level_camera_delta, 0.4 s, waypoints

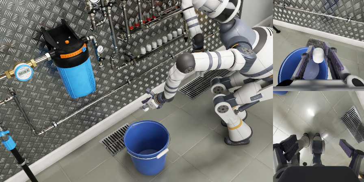R 286 1012 1371, 6 100 0, 11 0 99, 120. L -81 1059 1138, -61 65 44, 56 -3 83, 31. Camera 1498, -7 64 77, 99 12 0

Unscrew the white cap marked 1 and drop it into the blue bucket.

R500500500500500500501 L493608434488490485495
